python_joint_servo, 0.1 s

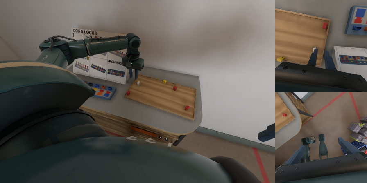R joints 98 50 -76 125 -74 103 -103, 343 -177 1032, 0 0 -100, 0 -100 0, 110. L joints 69 66 -74 92 82 -87 39, 465 391 857, -1 -1 -100, -24 97 0, 24. Torso joints 355. Base. Head 40 48. Camera 90 50 1282, 52 43 -74, 64 -77 0
right.servo_j([1.716, 0.880, -1.330, 2.182, -1.288, 1.802, -1.795])
right.gripper.move(0.110)
left.servo_j([1.211, 1.145, -1.300, 1.607, 1.432, -1.525, 0.688])
left.gripper.move(0.024)
torso.move(0.355)
base.move(0.000, 0.000, 0.000)
head.move(0.690, 0.837)

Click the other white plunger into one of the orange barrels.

left.servo_j([1.214, 1.059, -1.295, 1.531, 1.403, -1.524, 0.804])
